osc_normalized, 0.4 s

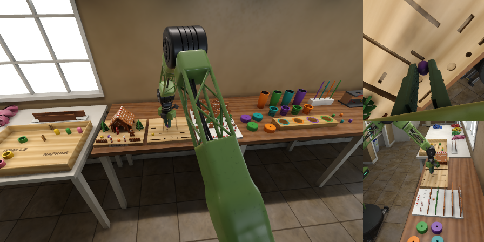R 910 183 53, 0 -1 -100, -63 -78 1, 18. Base. Camera 27 186 757, 80 -9 -60, -11 -99 0

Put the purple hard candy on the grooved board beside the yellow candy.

[-0.130, 0.282, -0.140, 0.002, 0.001, -0.115, 0.81, 0.000, 0.000, 0.000]
